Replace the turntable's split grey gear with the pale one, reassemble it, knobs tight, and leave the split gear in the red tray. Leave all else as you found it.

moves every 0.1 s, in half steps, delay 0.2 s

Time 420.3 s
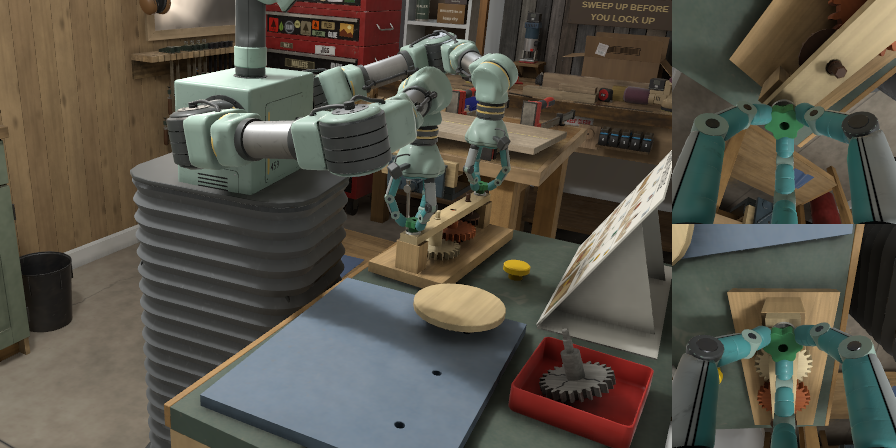C521 R540608548500600500463500593023t500480646i518508646m485511645e507556487 L585608611500600500419500441022t500519646i514489645m481492645e563545679

R494496500500562500500i463483471m529479475 L496494502500568500500t500472483m537515474
R494496500500562500500i462484471m528478475 L496494502500566500500
R492496500500552500500 L496494502500554500500i473523476
R492496500500538500500i461485471m526477476 L496494502500542498500
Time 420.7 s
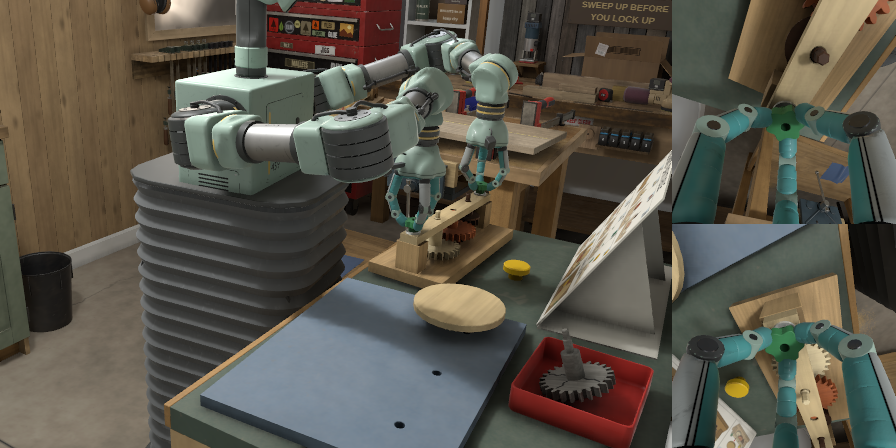C521 R540608548500600500494500600022t500481645i519507646m487512645e507558487 L585608611500600500404500472022t500519645i513488645m480493645e563544679

R492496500500530500500 L496494502500532498500i474525476m538513473
R496498500500500500500 L496496500500498500500
L496496500500490500500
Ri460486471m525475476
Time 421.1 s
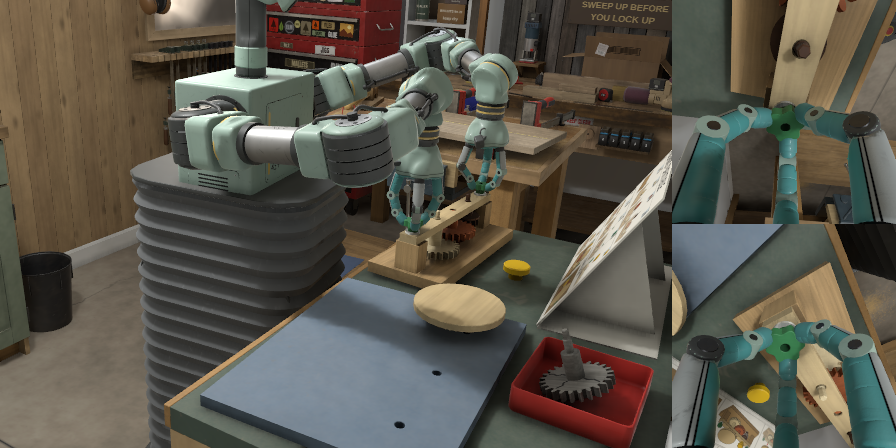C521 R540608548500600500509500600022t500481645i520507646m487512645e508559487 L585608611500600500401500488022t500519645i513488645m480493645e563543678

L496496500
Lt499472483i473526475m538514473
Rt501525486i465484474m526480478 Lt499475485i473522477m534516476
Rt500512494i482493491m512489492 Lt500488494i487511492m517506492
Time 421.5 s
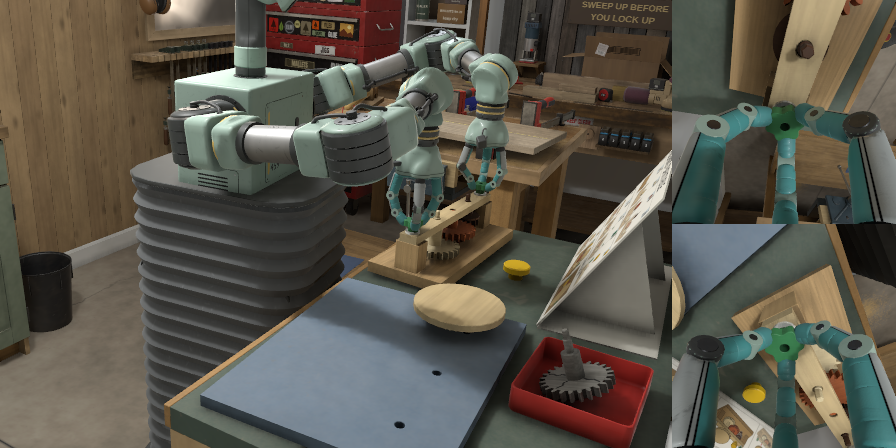C521 R540608548499600500504500600022t500481645i519507646m486511645e508559487 L585608611500600500402500483022t500519645i514489645m481492645e563544678

R498496500500504498500t500499500i500500501m500500501 L496496500500500500500t500501500i500500501m500500501
Rt500498500i501501500m499500500 L496496500500498500500t500502500i501499500m499499500
R498496500500504498500t500498500i501501500m497501500 Lt500502500i502499500m498498500
R496482500500504500500t500497499i502502499m496501499 L496480500500498500500t500503499i503499499m498498499
R496458500t500490500i508507499m489504500 L498456500t500510500i511496500m492494500
R498430492t500479500i516514499m482508501 L500430486500494500500t500519501i521492500m486489501
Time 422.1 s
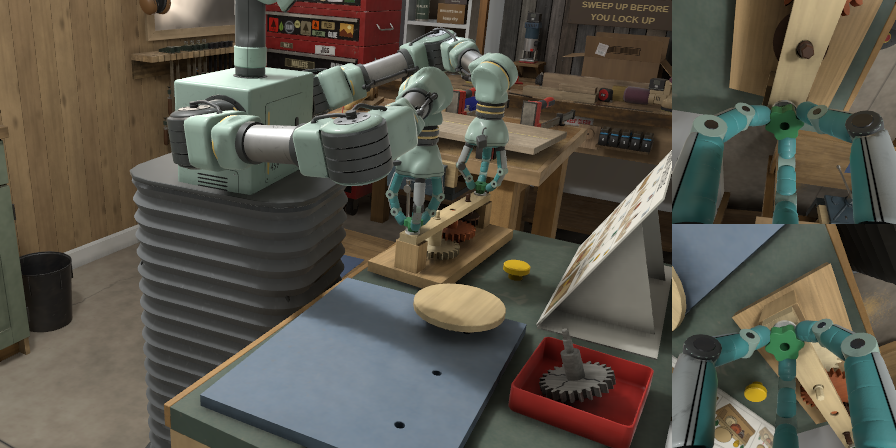C521 R540608548500600500506500600029t500477646i522508647m484513645e508559487 L584608611500600500402500482029t500522646i516486646m478491646e563543678

R502412480t500475501i520515500m477511501 L501418468500488500500t500517501m486490501
R509430450t500474501i522515501m475513501 L507442436500476500500i512495500m491493500
R520462416t500475501i522514501m475514501 L512484406500464500500t500504500
R528498389t500476500i523514500m475514500 L516524386500454500500
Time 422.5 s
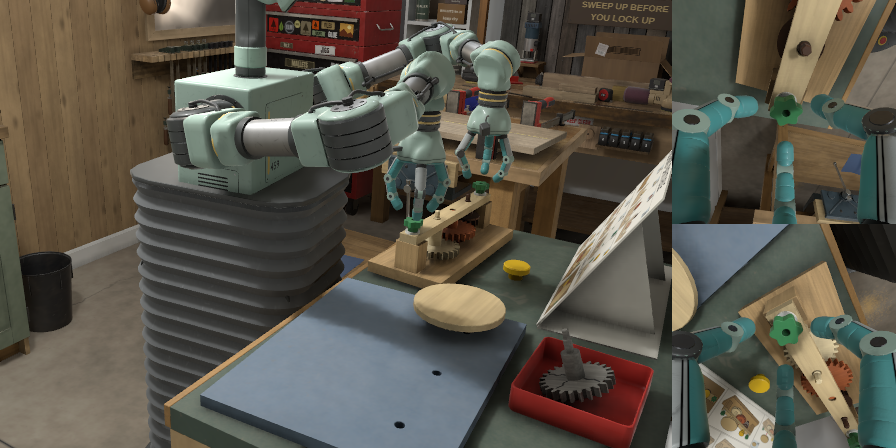C521 R541596546500600500507500600081t500450646i542524647m460524647e505550487 L585597607500600500403500476066t500541646i536479646m464480647e563538674

R534518377t500474499i523514499m475513499 L519548376500450500500
R533532375500502498500t500475494i523513493m476513493 L520564378500450498500
R532540377t500479491i519511490m481511490 L518572382500452498500
R528552383t500489493i512507492m488507492 L516578386500454498500
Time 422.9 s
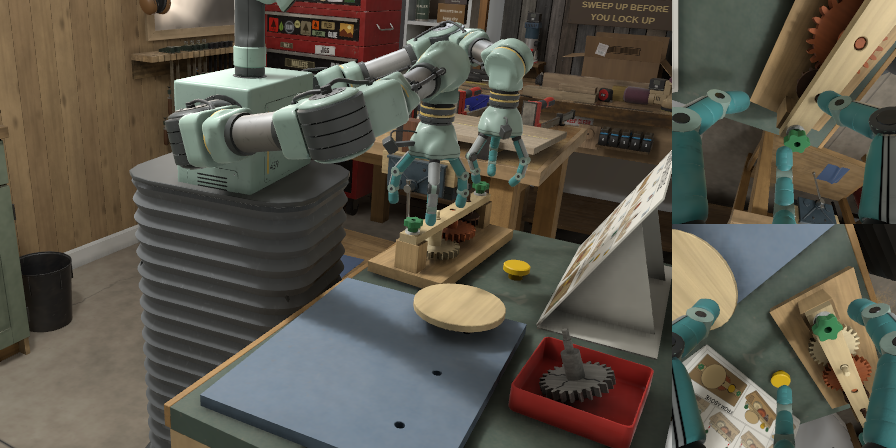C521 R546597530500600500507500600142t500421647i568540647m432539647e497550479 L588601591499600500411499455069t500543646i537478646m463479646e568541656

R526566391t500494496 L516580388498456498500
R524578403t500497498 L516580392498456498500
R522582414t500499499 L514576398498458498500
R519572430 L512566414498464500500
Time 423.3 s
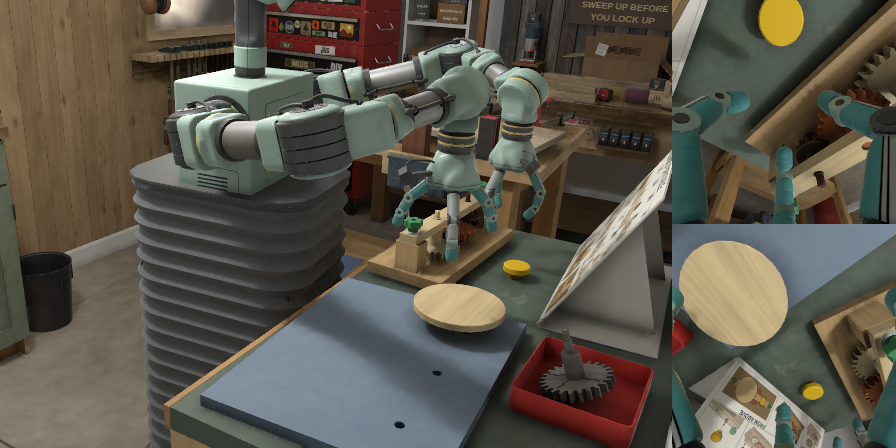C521 R551608509500600500508500600142t500404638i583548638m417548638e491556473 L592616570500600500428500431069t500543646i537478646m463479646e571550637

R511560450 L509554434498472500500
R505538470 L503534460
L502518482500492498500
hold
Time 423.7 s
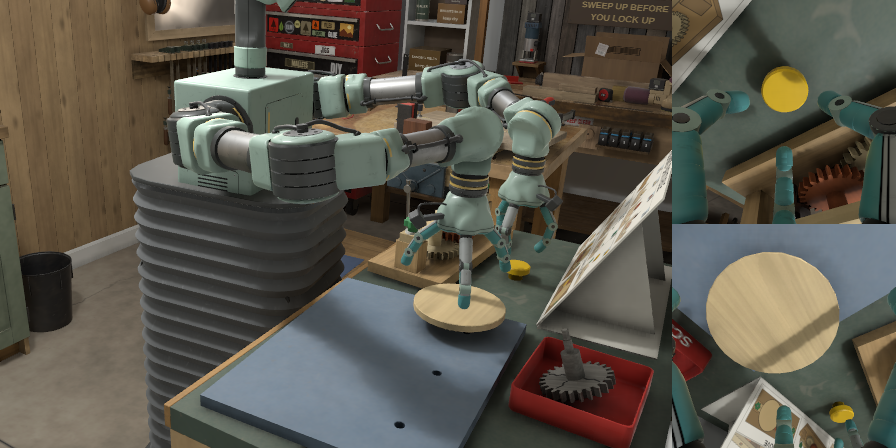C521 R554618500500600500508500600142t500404637i583548638m417548638e489562471 L594625558499600500440500420069t500543646i537478646m463479646e570557624

R500500502 L498500502
L498498502
hold
hold
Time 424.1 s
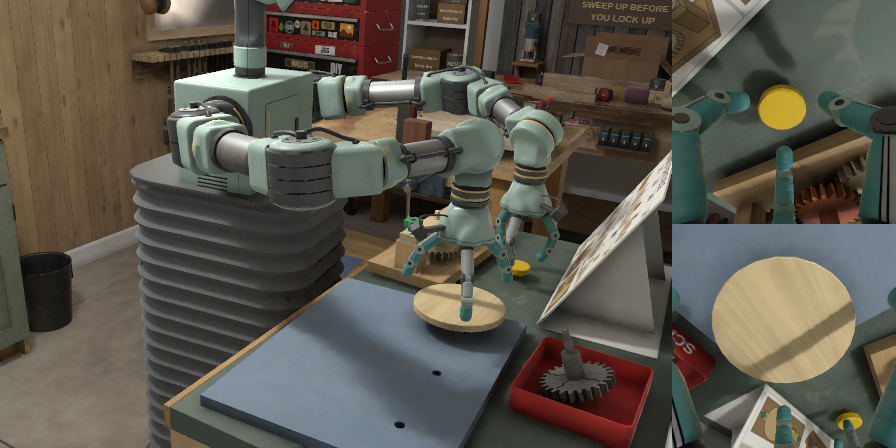C521 R554620498501600500508500600142t500404637i583548638m417548638e489563470 L594627557500600500442500419069t500543646i537478646m463479646e570558622

hold
R498496506 L498496504
hold
hold
R500496504 L498498504
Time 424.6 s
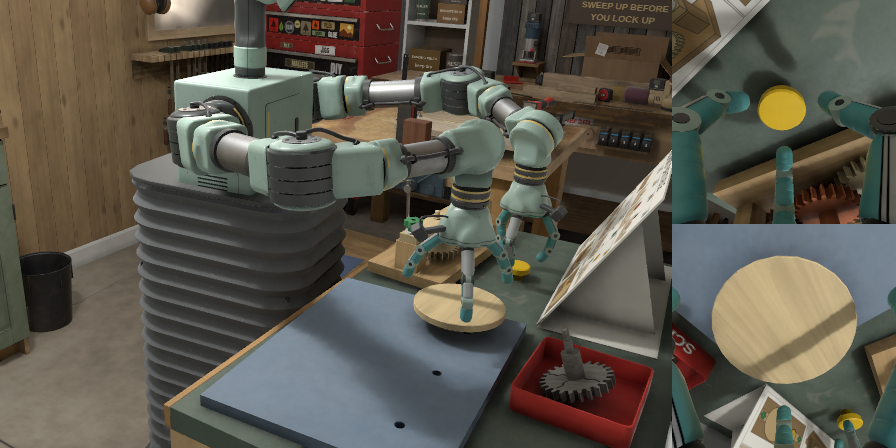C521 R554620499501600500508500600142t500404637i583548638m417548638e489563470 L594627556500600500442500419069t500543646i537478646m463479646e570558622

hold
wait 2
R498512502 L500512504498498500500
R500526500 L500526506498496500500
R500536500500500502500 L500536506
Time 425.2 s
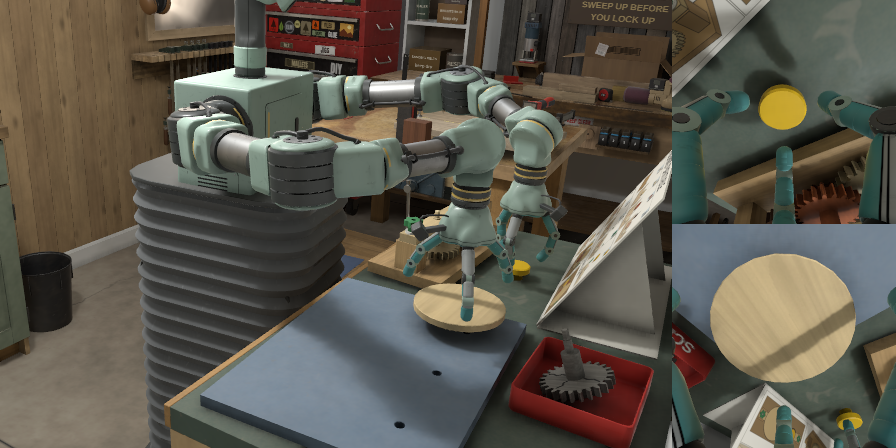C521 R554620499501600500508500600142t500404637i583548638m417548638e489563471 L594627557500600500442500419069t500543646i537478646m463479646e570558623

R500534500 L498534506
R498522502 L498522504
hold
hold
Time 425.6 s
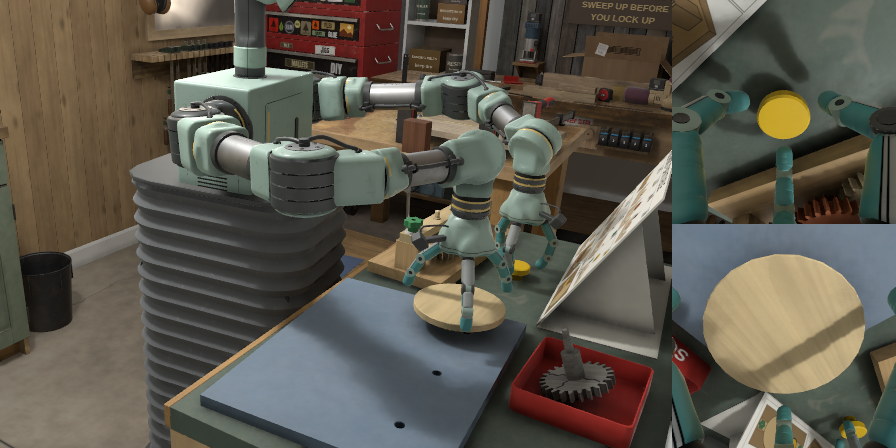C521 R555625499500600500508500600142t500404637i583548638m417548638e490566471 L594632557500600500443500418069t500543646i537478646m463479646e570562623

hold
hold
hold
Rt500507506i492495506m507496506 Lt500492500i493504500m507504500
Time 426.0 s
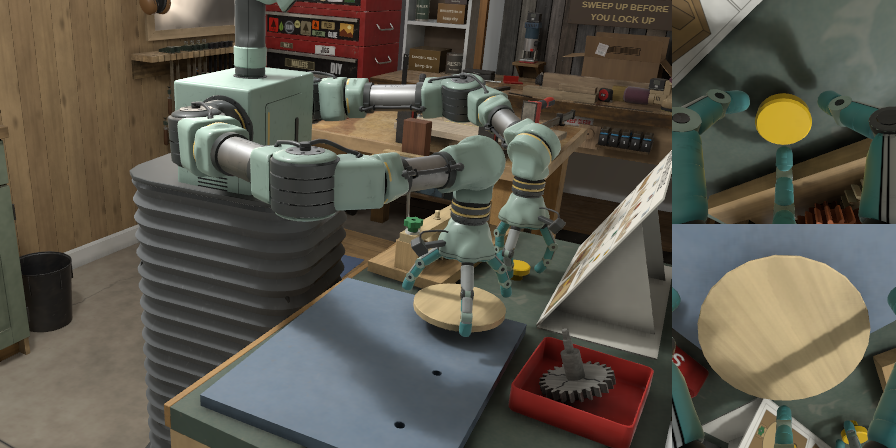C521 R554626499500600500508500600142t500404637i583548638m417548638e490567471 L594633557500600500443500418069t500543646i537478646m463479646e570562623

R500498504t500511508i489494508m510494508 L500498502t500488500i490506500m510506500
Rt500512508i489494508m511493508 Lt500488500i490506500m510506500
Rt500511504i489494504m513493504 Lt500495500i492505500m505503500
Rt500509502i495497502m507496502 L498498502t500501500i497502500m500499500
Rt500507500i501500500m505498500 Lt500488496i487508495m515508494
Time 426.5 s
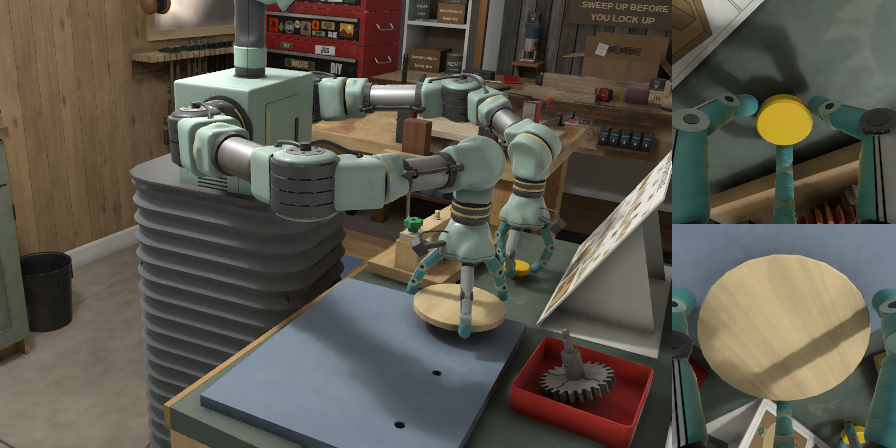C521 R555626499500600500508500600142t500417646i571541646m429541646e490567471 L594633557500600500443500418049t500532647i528484646m471484647e570562623

Rt500506502i482489506m517490506 Lt500476490i473515486m529516485
R498496502t500519505i461477507m536478506 Lt500467483i464521476m538522475
Rt500532505i445468502m551470502 Lt500469484i465520477
Rt500534505i447471501m550473501
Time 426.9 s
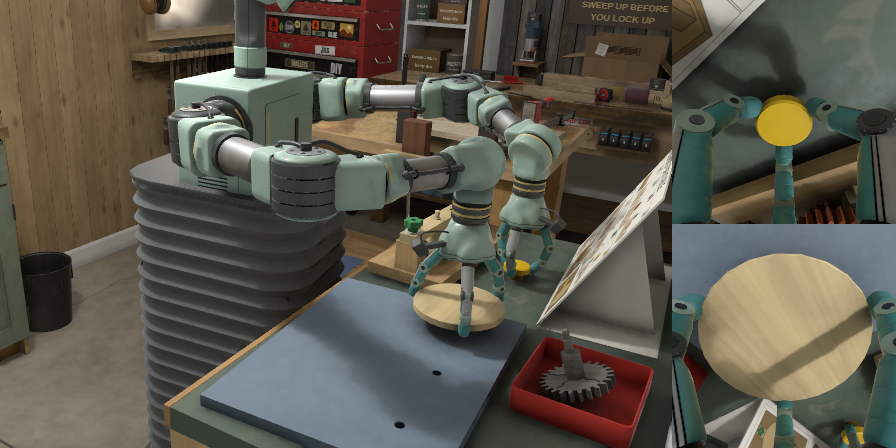C521 R555626499500600500508500600142t500420646i571540646m432539647e490567471 L594633557500600500443500418045t500530646i526485645m473484646e570562623

R496486506t500535505i448472501m549475501 L496486506t500470485m536524476
R492466514i449472501 L492466512
R485438530t500534505 L487442528
R477414550t500532505i451472502m548475501 L477424548
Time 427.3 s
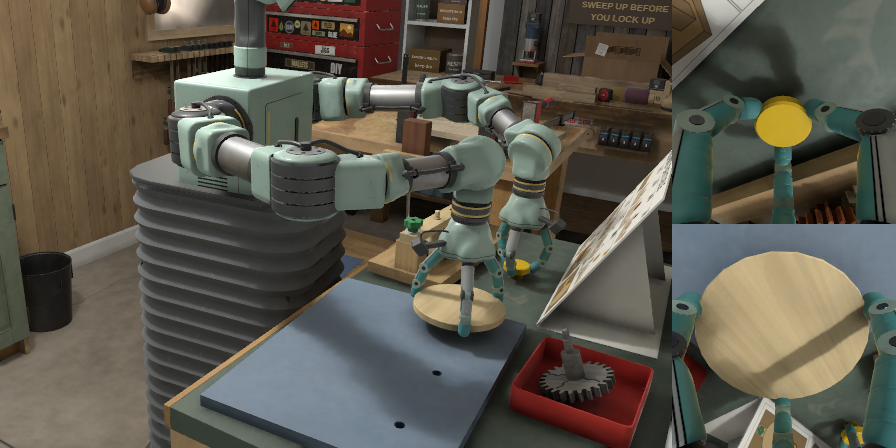C521 R555626499500600500508500600142t500419646i569539647m433537647e490566471 L594633557500600500443500418044t500529645i526484645m473483646e570561624

R469398567i452473502m547476502 L469410567
R468390575t500531505i453473502m546477502 L464406579
R462400585 L462406585
R456420599500500500500i454474503m545477502 L460410589
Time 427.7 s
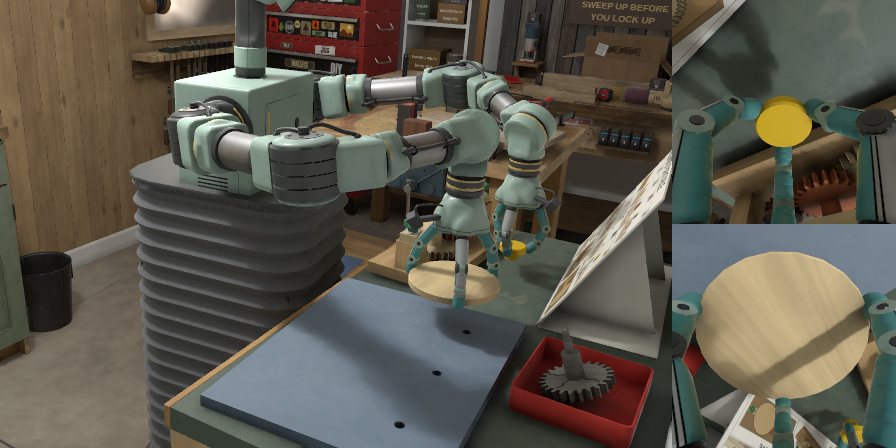C521 R551613506500600500508500600142t500419646i569539647m433537647e490558472 L591621564500600499443500418044t500529645i526484645m473484646e571552634

R450444609 L456418593
R448462611 L452430601
R452474601i455474503m544478502 L450446605
R462482585 L450464605
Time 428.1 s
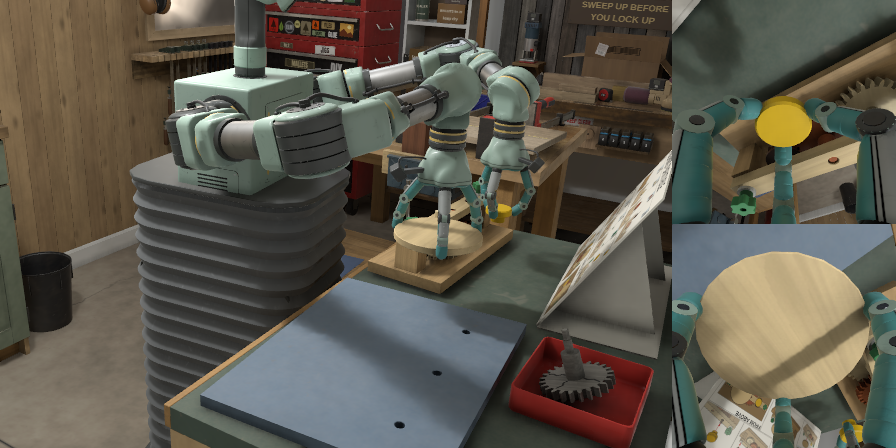C521 R544601522500600500508500600142t500419646i569539647m433537647e494552476 L585607579500600499443500418044t500529645i526484645m473484646e569543650

R471488559 L456480591
R483492532 L465496569
L477504544m536525476
hold
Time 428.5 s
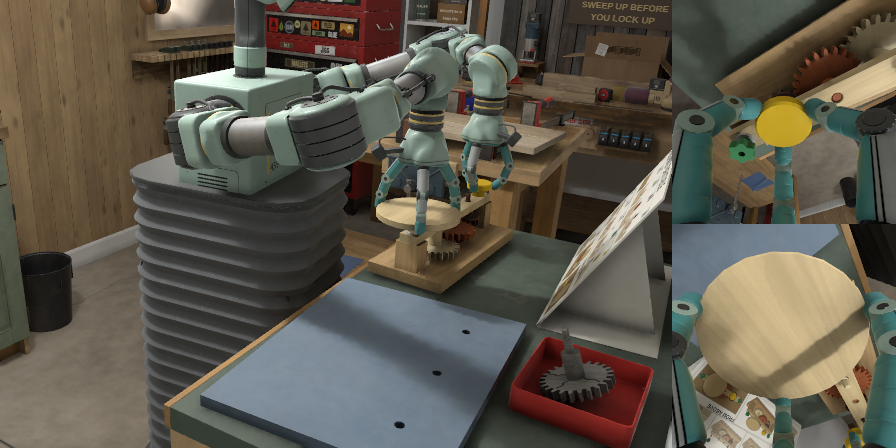C521 R539598535500600499508500600142t500419646i569539647m433537647e498551480 L577602595500600499443499418044t500529645i526484645m473484646e566541666

R496498500
L496498502502500500500
hold
hold
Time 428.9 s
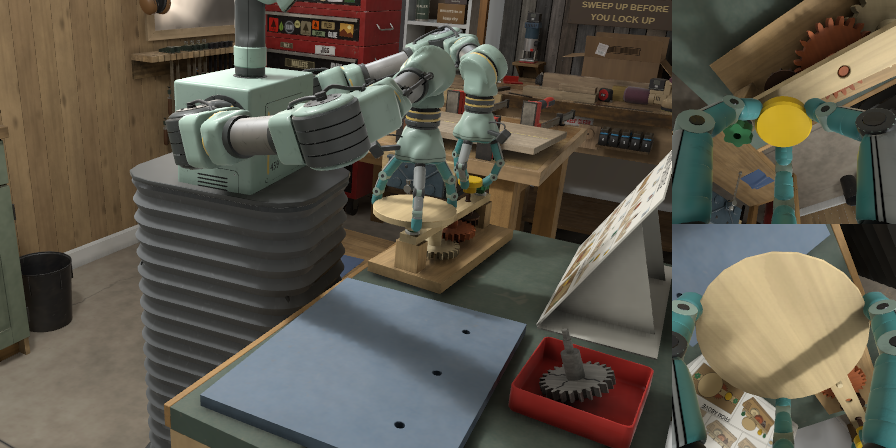C521 R538598536500600500508500600142t500419646i569539647m433537647e498551480 L576603599500600499443499418044t500529645i525484645m473484646e566541669

hold
L498498500
L498498498
R498498498
Rt501531505i456473503m543478503
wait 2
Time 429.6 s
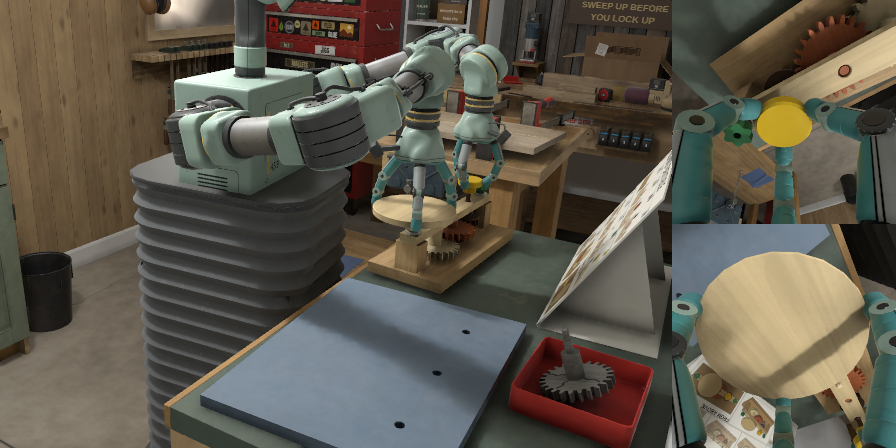C521 R538598536500600500508500600142t500419646i569539647m433537647e498551480 L576603599500600500443500418044t500529645i525484645m473484646e566541668

L496500500
L496502498
L496506498500502500500
Rt501532505 L496508498
L496510498
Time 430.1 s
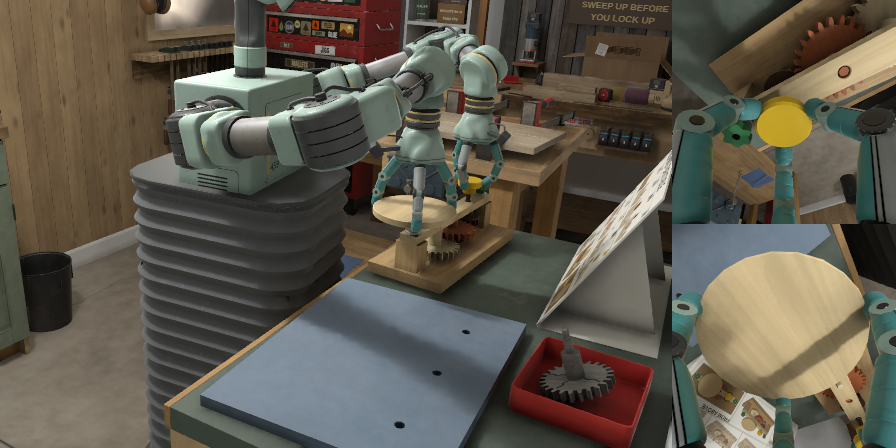C521 R538598536500600500508500600142t500419646i569539647m433537647e498551480 L575603598500600500443500418044t500529645i525484645m473484646e566542668

L496512500m535525476
L498512500
L498512500
L498512500
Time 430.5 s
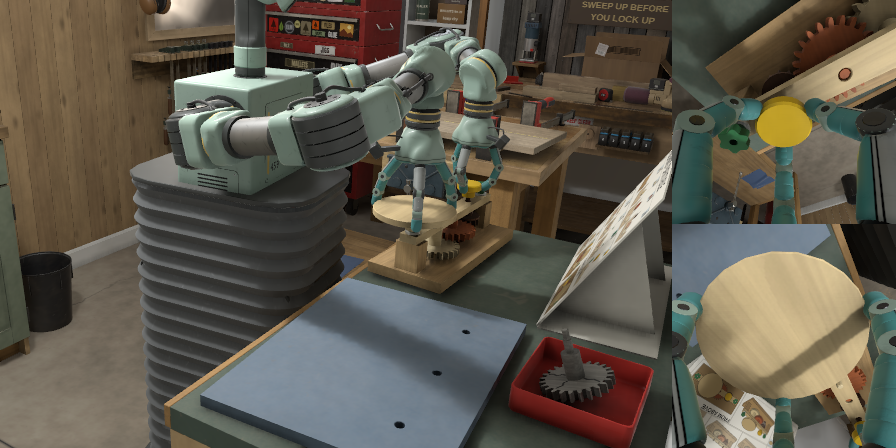C521 R538598536500600500508500600142t500419646i569539647m433538647e498551480 L575605598500600500443500418044t500529645i525484645m472484646e566543668

hold
hold
Li467521479
hold
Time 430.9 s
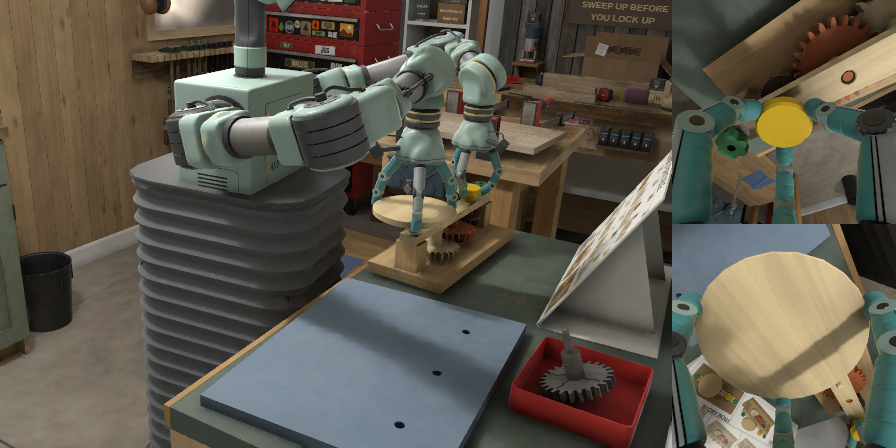C521 R538598536500600500508500600142t500419646i569539647m433538647e498551480 L575607598500600500442500418044t500529645i525484645m472485646e567544668

hold
Rt501533505i457473503 L498502500500498500500t500484494i482512492m520514491
L498502500500496500500t500499500i499500500m501500500
Lt500501500i501499500m499499500
R498496504 L498498500500496500500t500502500i502499500m498499500
R506488518 L498474500t500503500i503499500m498499500
R515480538 L496444504t500509500i507497500m494497500
